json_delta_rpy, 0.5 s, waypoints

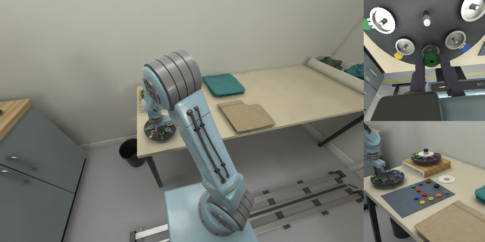R 474 194 74, 1 0 -100, 8 -100 0, 23. Camera 17 166 639, 65 -15 -74, -23 -97 0

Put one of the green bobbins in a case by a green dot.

{"arm": {"position": {"x": 0.4, "y": -0.5, "z": -13.8}, "rotation": {"roll": -1.0, "pitch": 0.2, "yaw": 0.0}, "grip": 0.00}}
